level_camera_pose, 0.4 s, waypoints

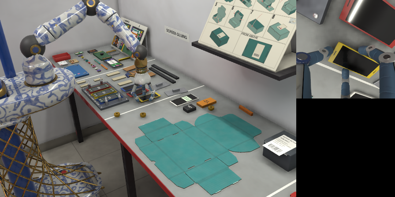R -81 790 1512, 0 100 0, 87 0 50, 60, tips 0 -38 146, 33 19 147, -33 19 147. Base. Camera 808, -3 47 88, 100 7 0
R480698628500600500587500550060t500500500i500500500m500500500 B500500500

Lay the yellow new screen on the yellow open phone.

R472681630499600499587501550045t500501500i497499500m503499500
